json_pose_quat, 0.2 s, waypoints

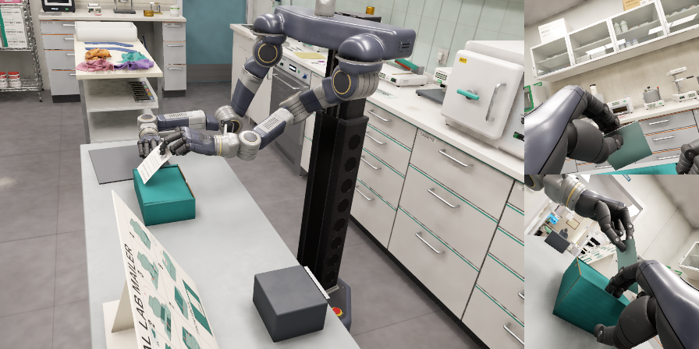R 533 -120 911, 24 70 -67, 19 64 75, 45, tips 15 17 125, 23 76 125, 7 78 125, -10 40 66, -21 39 59. L 552 -19 1018, 73 -46 -51, -61 -10 -79, 0, tips 16 -39 124, 23 -50 124, 7 -50 125, -10 -43 56, -22 -42 51. Base. Camera 982 1010 1519, -54 -71 -46, -82 57 7
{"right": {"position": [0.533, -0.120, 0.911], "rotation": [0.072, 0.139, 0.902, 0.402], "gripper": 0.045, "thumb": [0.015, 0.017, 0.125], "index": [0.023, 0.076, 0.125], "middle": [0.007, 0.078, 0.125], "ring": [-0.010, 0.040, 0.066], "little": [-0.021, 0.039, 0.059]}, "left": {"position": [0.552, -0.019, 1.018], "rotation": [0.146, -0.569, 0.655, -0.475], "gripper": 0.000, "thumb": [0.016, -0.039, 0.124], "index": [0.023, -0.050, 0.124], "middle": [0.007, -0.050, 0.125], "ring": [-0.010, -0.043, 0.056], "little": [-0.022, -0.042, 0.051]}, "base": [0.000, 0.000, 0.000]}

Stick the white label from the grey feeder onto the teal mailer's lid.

{"right": {"position": [0.533, -0.120, 0.896], "rotation": [0.062, 0.145, 0.909, 0.386], "gripper": 0.030, "index": [0.023, 0.073, 0.125], "middle": [0.006, 0.050, 0.116]}, "left": {"position": [0.552, -0.019, 1.016], "rotation": [0.149, -0.567, 0.658, -0.473], "thumb": [0.016, -0.047, 0.121], "index": [0.021, -0.044, 0.122], "middle": [0.006, -0.046, 0.122]}}
